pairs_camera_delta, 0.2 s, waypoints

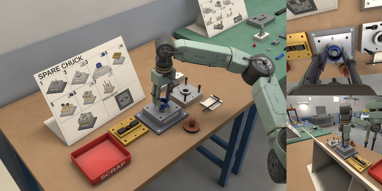R 79 16 1230, 1 78 63, 83 -35 43, 46. Base. Camera 880, -1 -78 -63

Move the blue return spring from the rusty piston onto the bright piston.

position x=+0 y=+8 z=+6 rotation rx=+0.2 ry=+0.3 rz=+0.5 grip=-9 | base forward=+0 left=+0 turn_left=+0.0
